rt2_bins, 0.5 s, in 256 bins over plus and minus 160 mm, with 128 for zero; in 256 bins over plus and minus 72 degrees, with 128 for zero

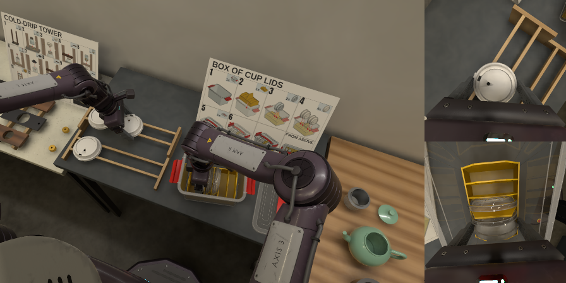R 471 -5 62, -1 0 -100, -97 -25 1, 97. L 559 311 54, 17 -27 -95, -85 -53 0, 96. Base. Camera 150 -119 944, 46 13 -88, 37 -93 6

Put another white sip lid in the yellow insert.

0 128 128 137 128 128 128 29 128 128 133 129 128 128 40 128 128 128
